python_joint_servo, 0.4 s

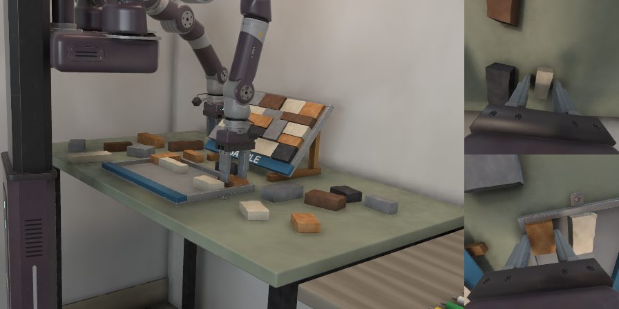R joints -9 82 -10 122 1 -13 -96, 348 -143 34, -1 0 -100, -97 -25 1, 48. L joints 26 89 11 40 0 41 -19, 524 413 26, 0 0 -100, -12 99 0, 45. Torso joints 905. Base. Camera -269 -1453 413, 41 89 -22, 91 -41 5
right.servo_j([-0.159, 1.426, -0.180, 2.124, 0.013, -0.220, -1.677])
right.gripper.move(0.048)
left.servo_j([0.452, 1.548, 0.185, 0.694, 0.008, 0.714, -0.335])
left.gripper.move(0.045)
torso.move(0.905)
base.move(0.000, 0.000, 0.000)

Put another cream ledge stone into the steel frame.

right.servo_j([-0.159, 1.424, -0.180, 2.125, 0.007, -0.222, -1.674])
right.gripper.move(0.035)
left.servo_j([0.452, 1.554, 0.180, 0.689, 0.008, 0.720, -0.336])
left.gripper.move(0.017)
